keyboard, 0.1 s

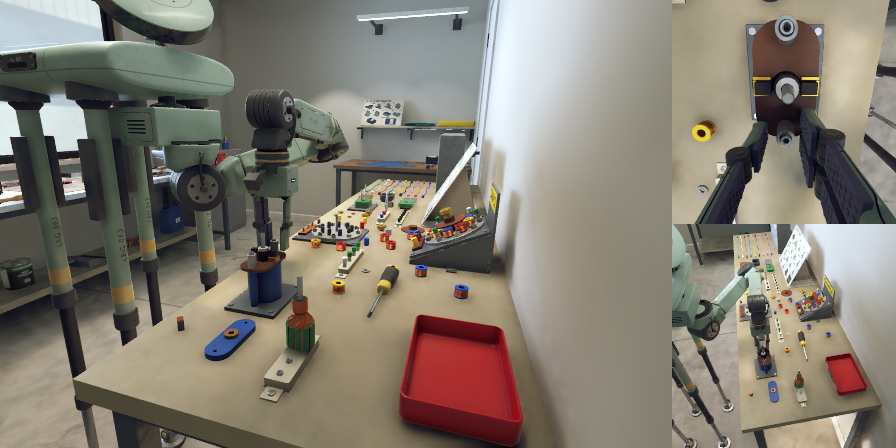R -118 221 691, 0 100 0, -95 0 31, 30. Base. Camera 331, 0 26 97, 100 -1 0

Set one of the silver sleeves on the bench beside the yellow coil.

> x20
